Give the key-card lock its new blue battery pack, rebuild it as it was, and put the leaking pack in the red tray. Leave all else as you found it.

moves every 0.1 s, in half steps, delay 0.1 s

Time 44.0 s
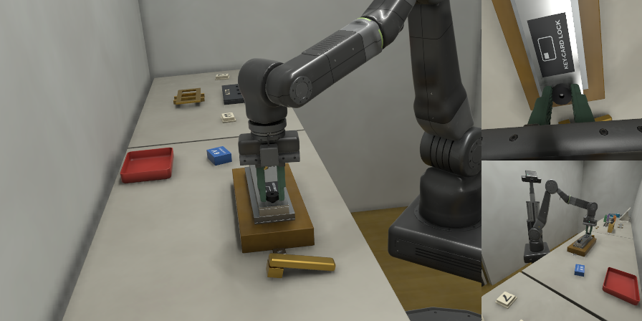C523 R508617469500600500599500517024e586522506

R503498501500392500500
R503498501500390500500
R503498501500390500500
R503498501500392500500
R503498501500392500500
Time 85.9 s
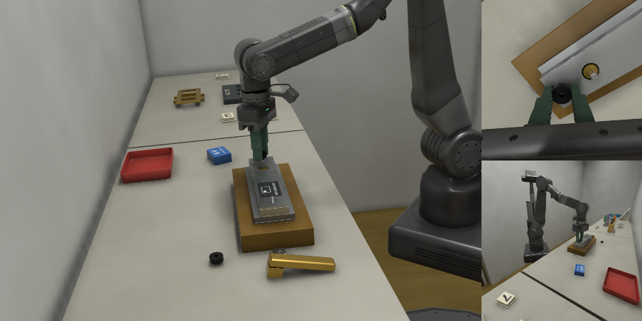C523 R505616523500600500476500403024e589519523

R503494501500400500500
R504494502500400500500
R504492502500400500500
R504492502500400500500
R504492502500400500500
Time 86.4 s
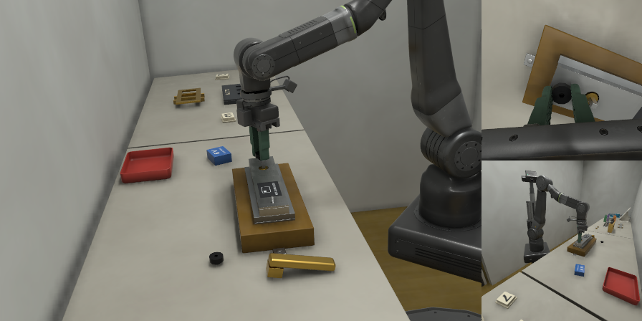C523 R505616523500600500565500424024e589519523

R504492502500400500500
R504492502500400500500
R504492502500400500500
R504492502500400500500
R504492502500400500500
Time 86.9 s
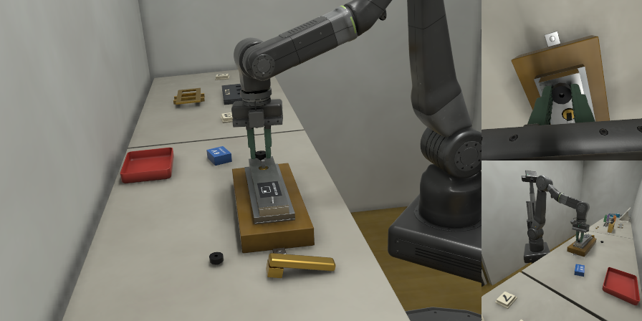C523 R505616523500600500600500509024e589519523

R504492502500402500500
R504492502500412500500
R501492502500428500500
R501498502500458500500
hold
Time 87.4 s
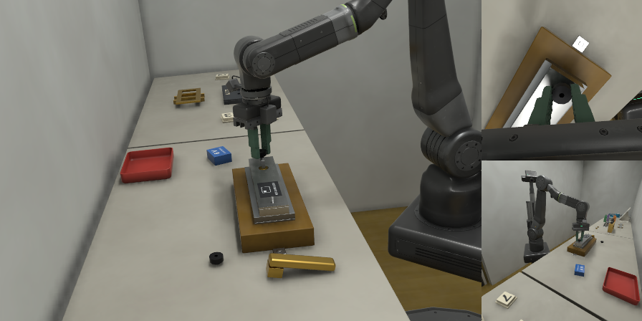C523 R505615523500600500570500572024e589519524

hold
hold
R503490501
R504478502500504500500
R510470515500522500500
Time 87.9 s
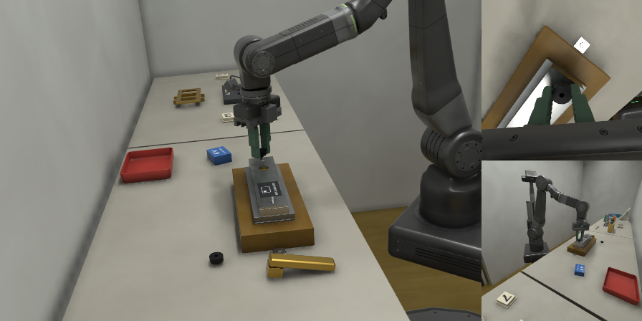C523 R505613523500600500570500571024e590518524

R516472532500544500500
R523492547500570500500
R526516555500590500500
R526534555500600500500
R526540552500602500500
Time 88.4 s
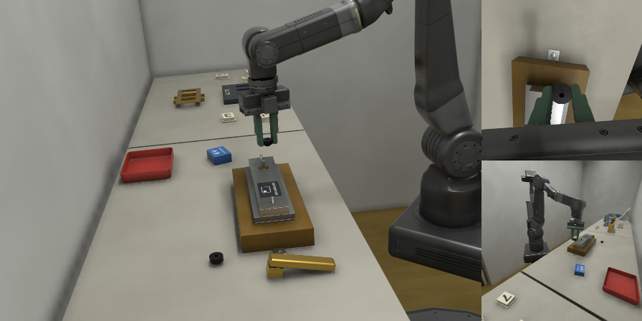C523 R510614535500600500600500510024e594517527

R525542550502602499500
R523544547502602499500
R521548544500600500500
R522552541500598500500
R519552533502580499500
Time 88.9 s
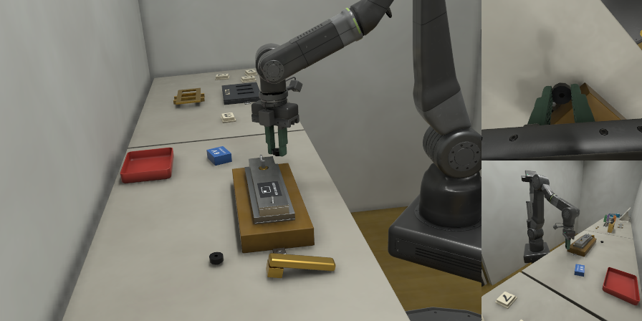C523 R516628548500600499565499424024e591518530

R513546525502556499500
R508534512501530502500
R502520503
R502510499
R502506499
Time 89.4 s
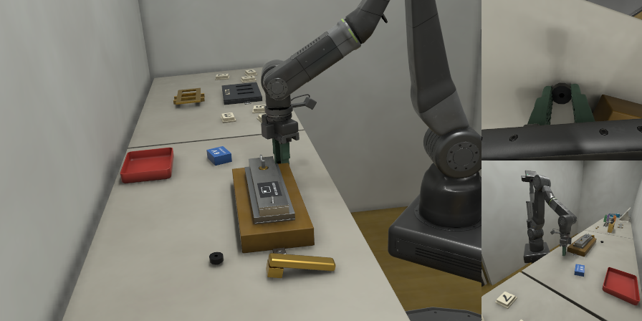C523 R518636551500600500542500409024e587519531

hold
hold
R501500502500500500517
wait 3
R502500499
hold
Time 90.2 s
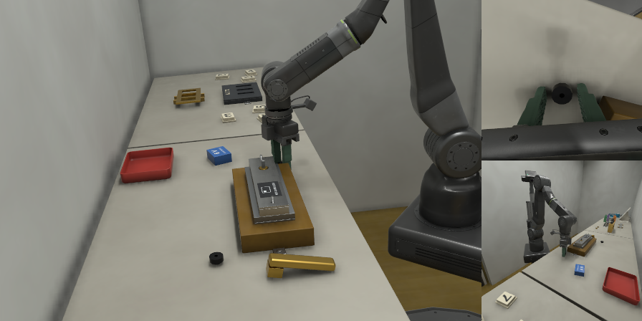C523 R518636551500600500542500409041e587519531

R502492499
R501478502
R501458497497510499500
R500438488489528498500
R497428473481548496534
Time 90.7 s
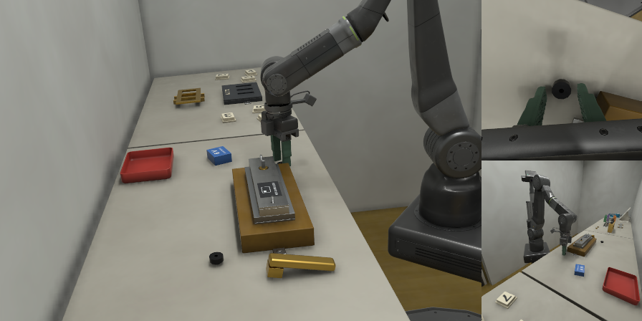C523 R518630550500600498537498407041e592518531

R494428454476568492500
R489438435471580485500
R485452422469582482500
R483466414469582477500
R482474409470580472500
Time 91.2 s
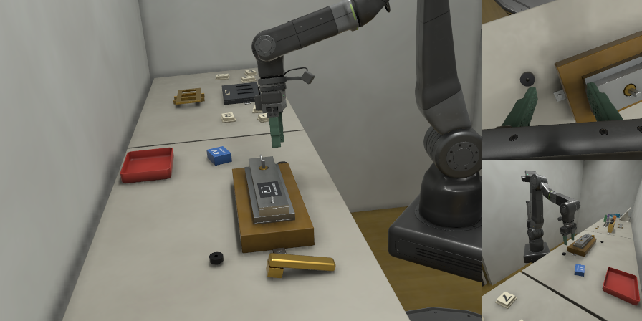C523 R515614534502596473469475409075e595517531

R482484409470578465500
R483492407471576462500
R483500407470574457500
R483504407470572453500
R484514415474562455500
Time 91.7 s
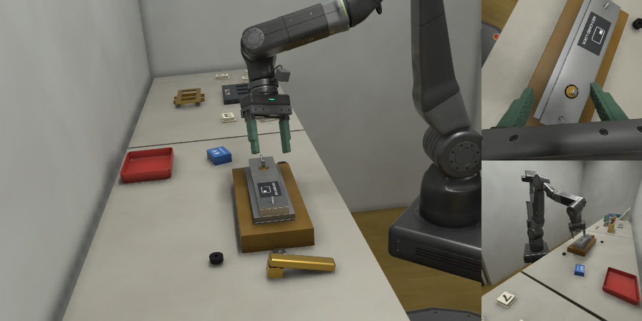C523 R510611509505583445409480463075e588519529

R485524429480546465500
R491528449488528477500
R498528478494512490500
R502526496
R501522502
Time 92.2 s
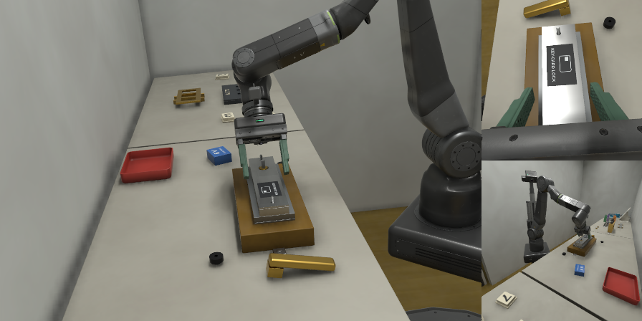C523 R507617495505574433400501493075e581521527

R501516502
R503510501
R503506501500500500460
R503502501500500500460
R501500502500500500460
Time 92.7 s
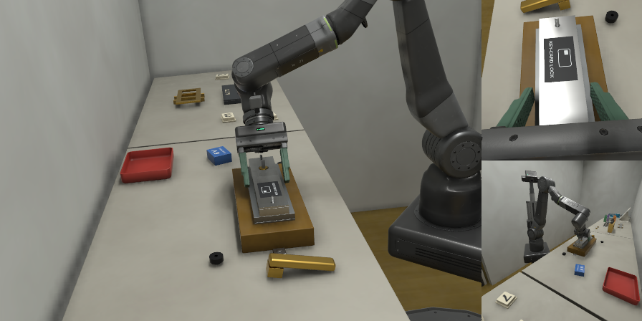C523 R507621495505574433400500493075e580522527

hold
hold
R503498501501500502460
R503498501501500502490
R503498501500500500490
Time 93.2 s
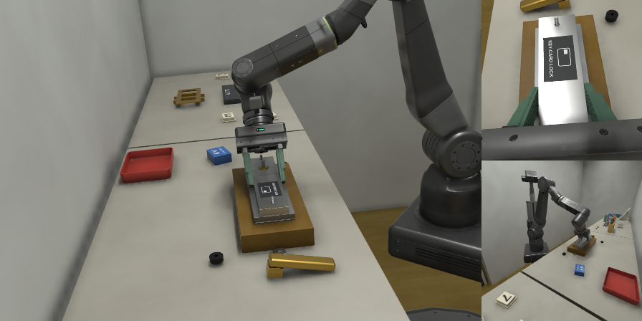C523 R507621495505574433400500493058e580522527

R503498501500500500490
R501498502
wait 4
R503492501
R503482501
R503468501
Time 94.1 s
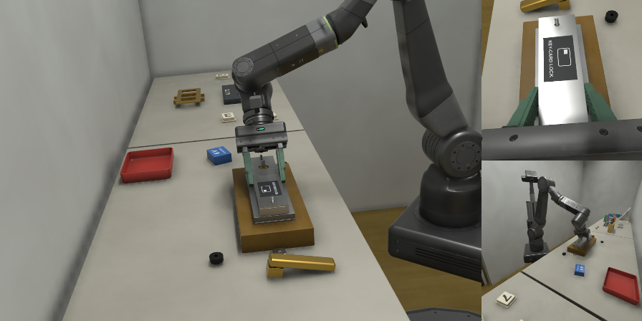C523 R507619495505575433400500493058e581521527

R503458501
R503452501
R501454502
R501466502
R503478501
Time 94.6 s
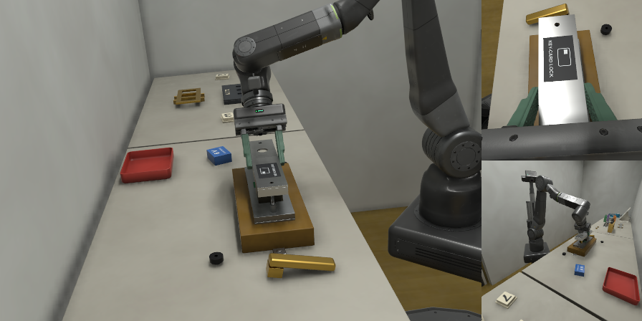C523 R507609495505575433400500493058e586519528

R503488501
hold
hold
hold
R490490499
R473484498
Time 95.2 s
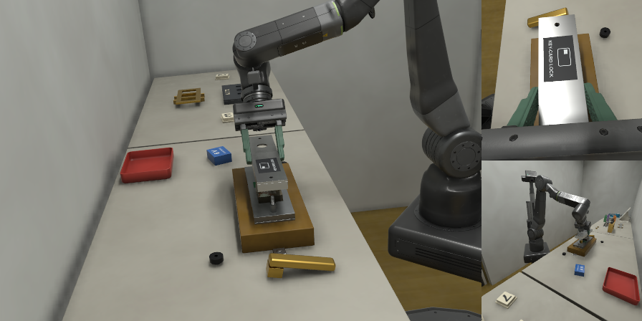C523 R506607495505574433400500493058e586519528

R441496497
R414516496
R406538494
R412552492
R423564495
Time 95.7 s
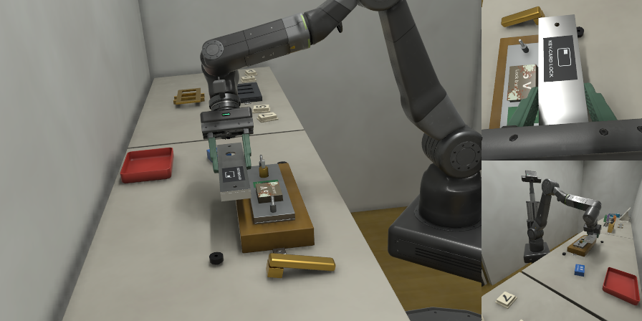C523 R484614494505575434400501493058e566529526

R436574496
R457580499
R477576498
R492552498
R500526500
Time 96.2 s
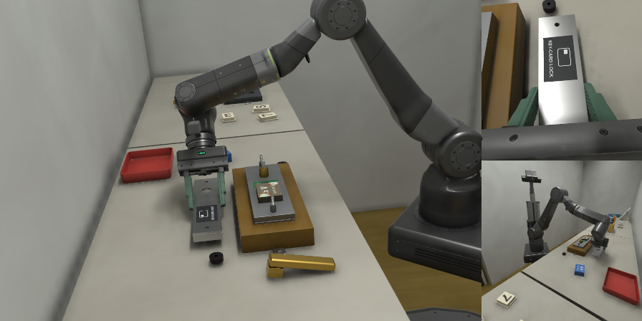C523 R473633493505574433400500493058e550540525

R504508502
R503502501
R503500501
hold
hold
R503500501500500500517
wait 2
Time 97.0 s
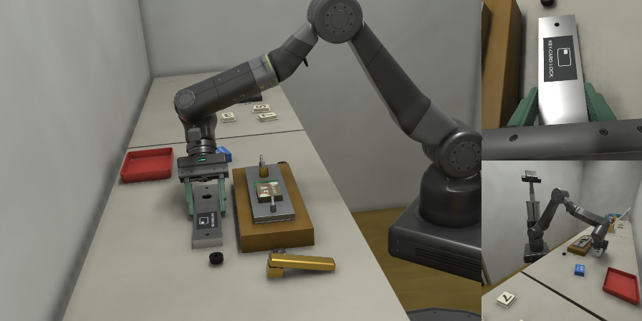C523 R473635493505574433400500493058e549540525

hold
hold
hold
R503494501
R503486501
R502478499
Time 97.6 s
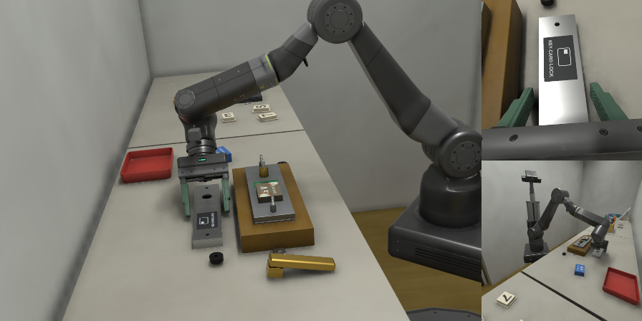C523 R473634493505574433400500493075e550540525

R502474499
R503462501504496509505
R506444501508488523500
R516434499517476541500
R529434498527464556500
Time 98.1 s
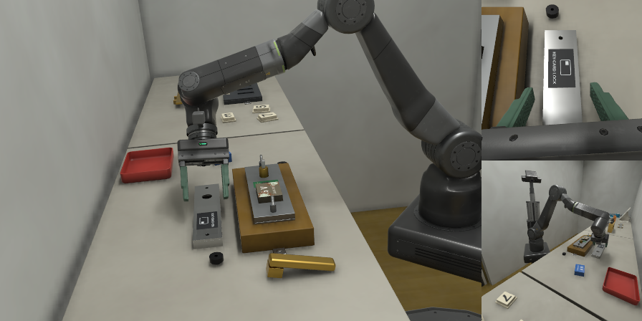C523 R474622493498579439403484483075e559533524

R544442495534456564500
R555454493539452565500
R563468491543452563500
R569480489547452558500
R572488490551450553500
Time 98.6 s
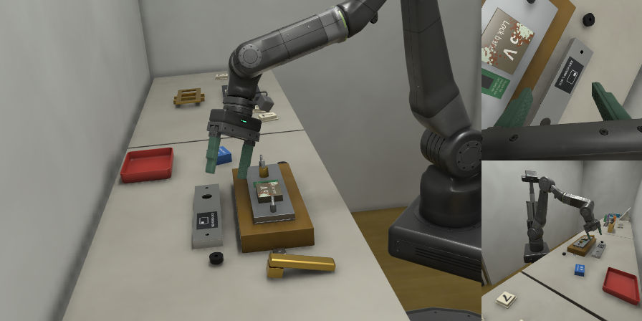C523 R489611491469588464443452433080e591518521

R571496492554450551500
R568504494555454545500
R562508493553460537500
R554510491549464532500
R539510494543468527500
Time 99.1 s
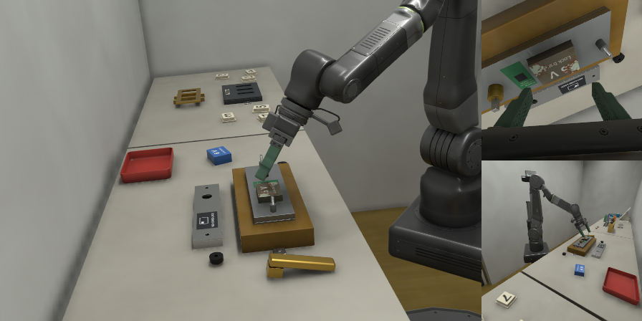C523 R507612488444582489494483402080e611515524

R525510498535476521500
R512506500521488510500
R503502501507496503500
hold
hold
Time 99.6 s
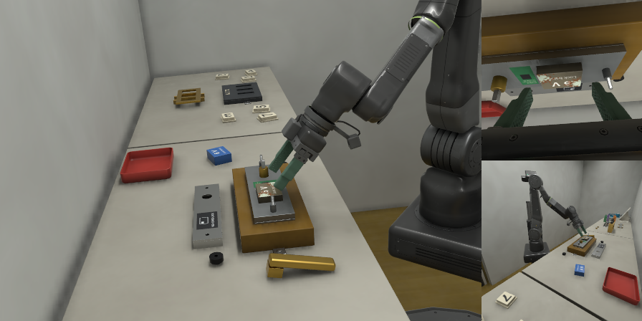C523 R510614487437578496507500400080e612515524

hold
hold
hold
R498498501
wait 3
R494502502
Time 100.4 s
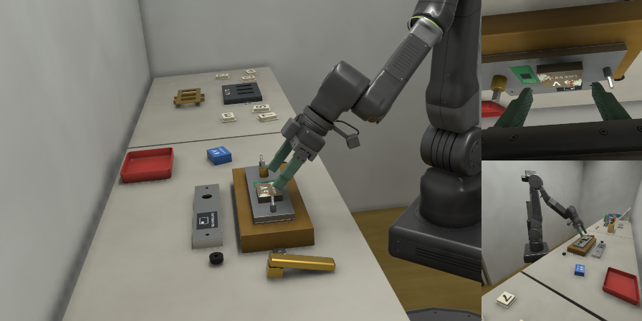C523 R510614487437578496506500400080e612515524

R489508502
R487522501
R487532501
R491528501
R498518501
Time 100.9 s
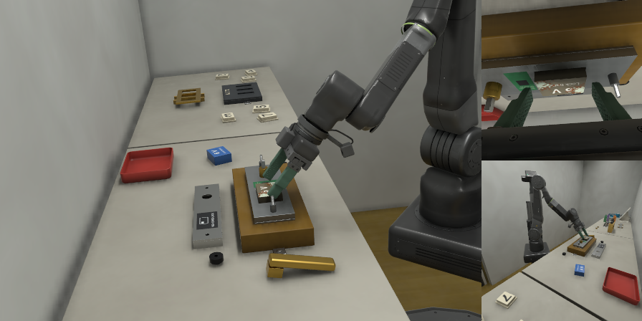C523 R507620487438578496506500400080e606515520

R501510502
R501502502
hold
R501498502500498500460
R501500502500498500460
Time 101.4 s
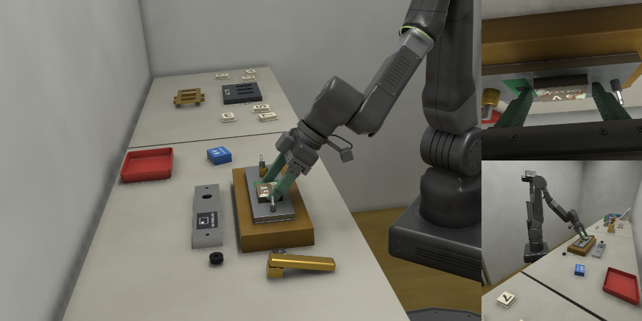C523 R507621487438578496507500400080e605516520

R500498500500500500460
R500498500500500500460
R501498502500500500490
R501498502500500500490
R501498502500500500490
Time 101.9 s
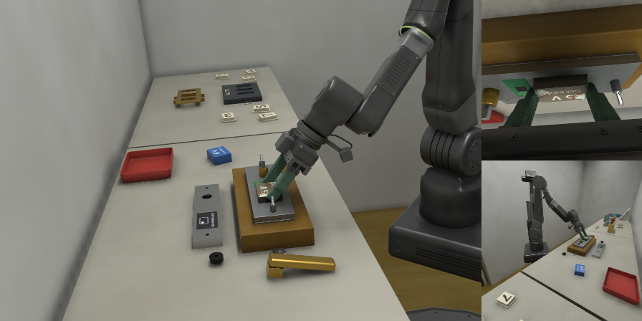C523 R507621487438578496507500400063e605516520

hold
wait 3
R501484502
R498468504
R481450522
R459442543
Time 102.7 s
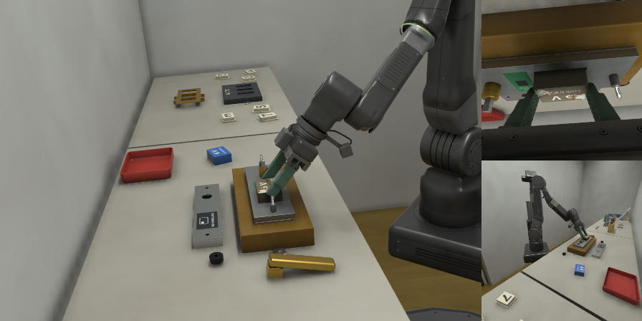C523 R506617488438578495507500400063e608515522

R443456563
R430474576
R424488582
R423496583
R423502583
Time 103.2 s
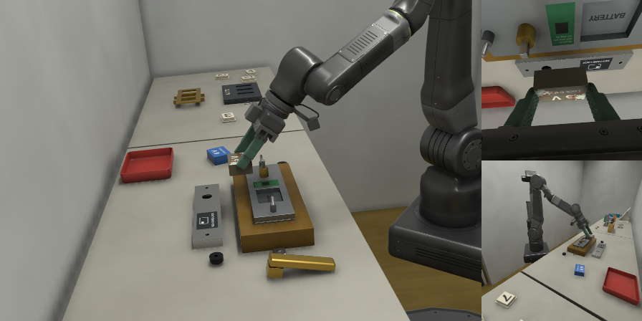C523 R488608506438578495507500400063e601516523

R423506583
R425508584
R425510584
R424512582
R426514581
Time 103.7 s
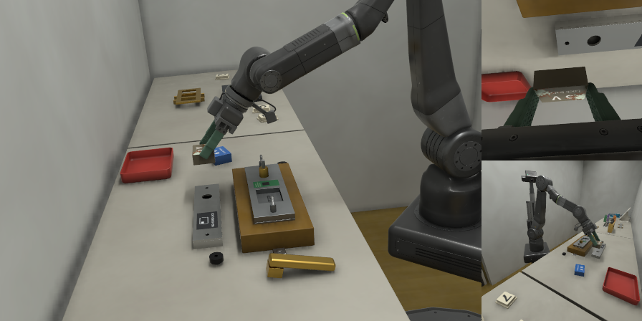C523 R467611529438578495507500400063e582521526

R426516581
R428516580
R428518580
R428518580
R428520580
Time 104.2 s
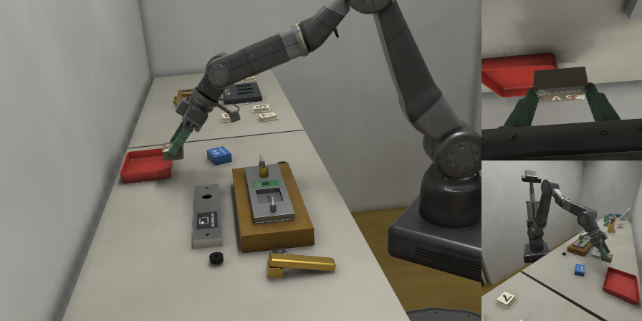C523 R446616551438578495507500400063e561531534

R433520574
R450518556
R471512536
R489504516
hold
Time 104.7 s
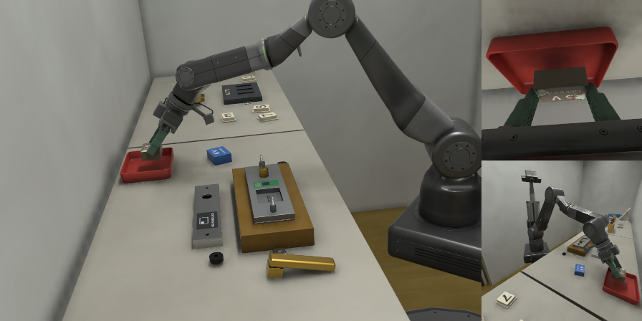C523 R431622566438578496507500400063e549541540

hold
hold
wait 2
R503496498
hold
R504496500
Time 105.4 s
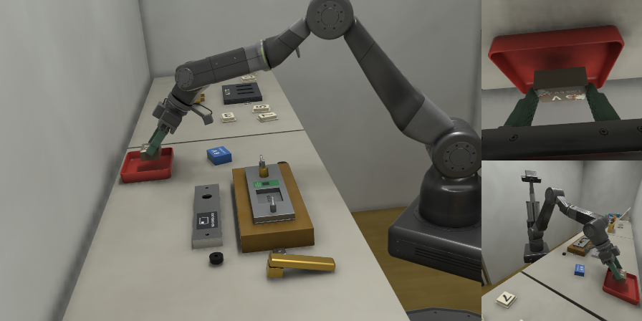C523 R431622566438578496507500400063e549540540

hold
R503496501
hold
R503502501499500503500
R507510503
R509522503499502503500
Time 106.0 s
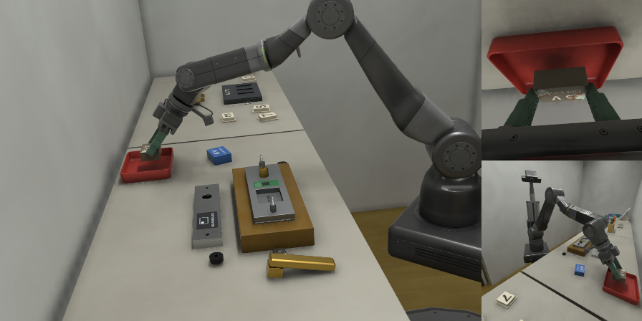C523 R432623566437578495507500400063e550540540

R506536501
R503536501
R503526501
R504512500
hold
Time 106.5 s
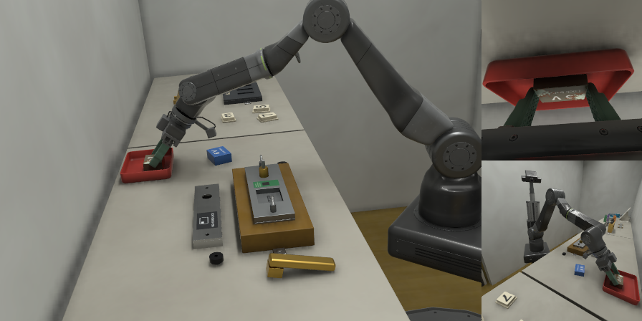C523 R432631566436577496506500400063e547542541

hold
hold
R503498501500498500517
hold
hold
hold
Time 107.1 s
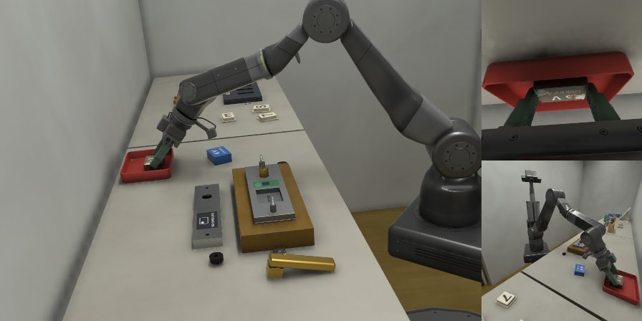C523 R432631566437577495507500400080e547542541

hold
hold
R502490499
R502478499
R519466504500498500500
R553462511500494500500
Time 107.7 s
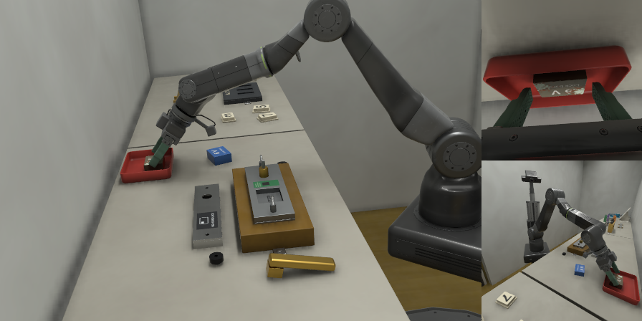C523 R434627567437577495508500400080e550540541

R582466516500488500500
R598478520500484500500
R604490521500480500500
R604498521498478501500
R606502520498478501500
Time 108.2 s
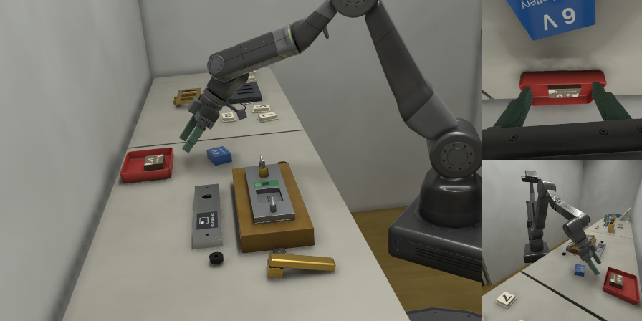C523 R459622572438577485523500403080e567529545

R606504520500478500500
R589506516500480500500
R561510510498486501500
R535508506498492501500
R514504503500496500500
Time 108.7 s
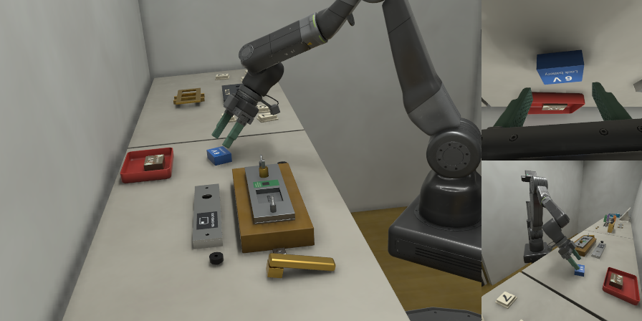C523 R479624576439576475537500407080e578524548

R503500501
hold
hold
R496502498
R490506495
R487520494
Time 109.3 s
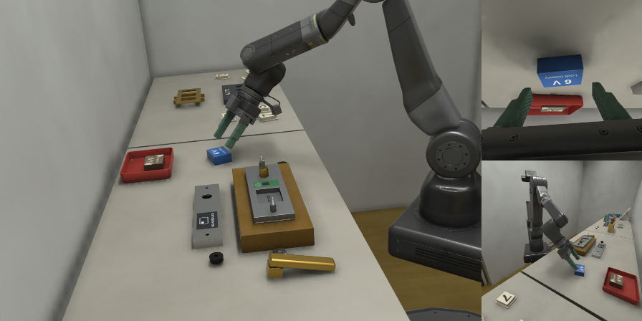C523 R478625575440576475538500407080e576525549

R488532493
R494530494501498497500
R498518497
R502506499500500500500
hold
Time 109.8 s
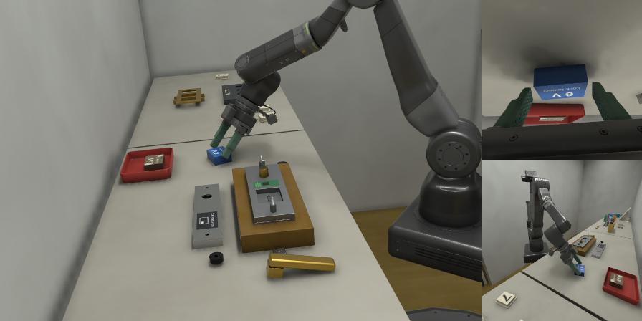C523 R476632574441577475539500408080e572527550

hold
R500498500500500500460
R500498500500500500460
R502498499500500500460
hold
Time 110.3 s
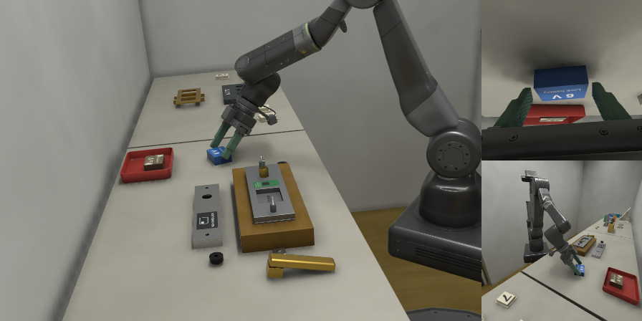C523 R476632574441577475538499408078e572527550

R502498499501500502460
R502498499501500502490
R502500499500500500490
R502500499500500500490
hold
hold
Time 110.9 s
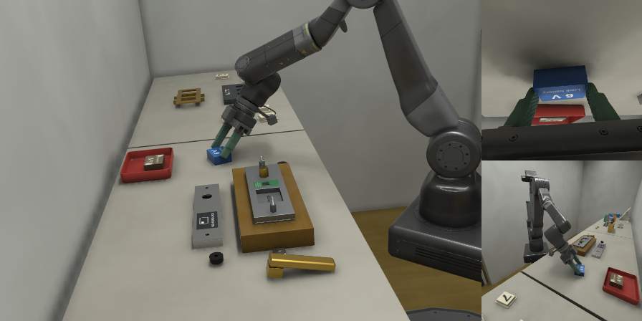C523 R476632574441576475538500408063e572527550

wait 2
R502492499
R504480495
R511456476500502500500
R517436453500504500500
R525434432500506500500
R531444418500508500500
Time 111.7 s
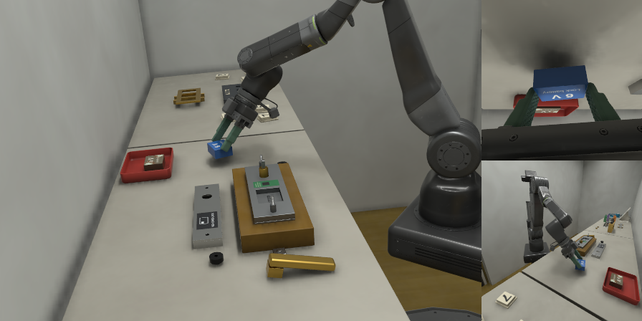C523 R478622567440577477536500407063e582522542

R534450412500510500500
R535456411498510501500
R534460409498508501500
R533464407500508500500
R535468406500510500500
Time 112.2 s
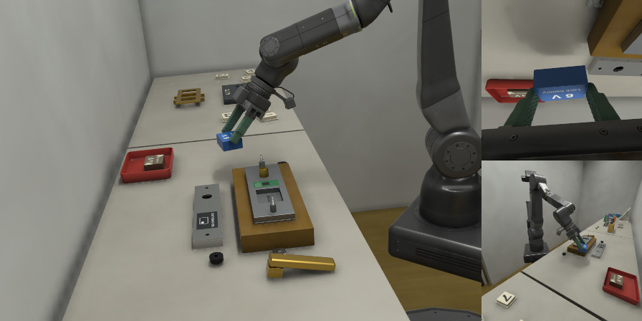C523 R487610543438577482528500404063e602516531

R537470405498510501500
R537474405498508501500
R534480405500508500500
R534486405499510498500
R535492404497510499500
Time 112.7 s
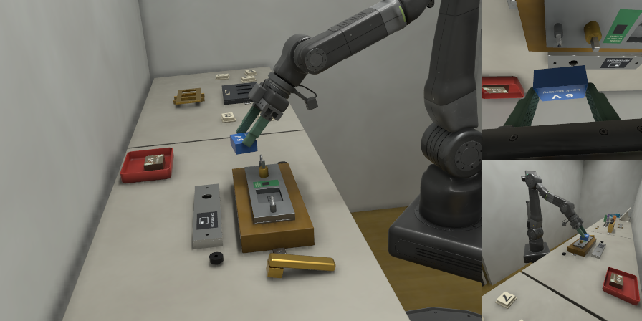C523 R496603516437577488519501402063e615514528

R535500404498510501500
R535514406498510501500
R531538416497508499500
R527556431499508498500
R516554459500508500500
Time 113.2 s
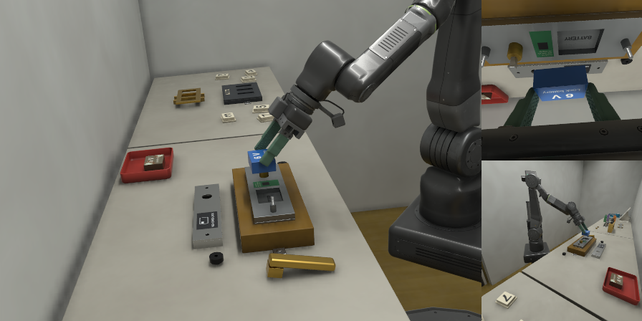C523 R506608491436576493510500401063e613515525

R506542484498506501500
R501524502
R500506504
hold
hold
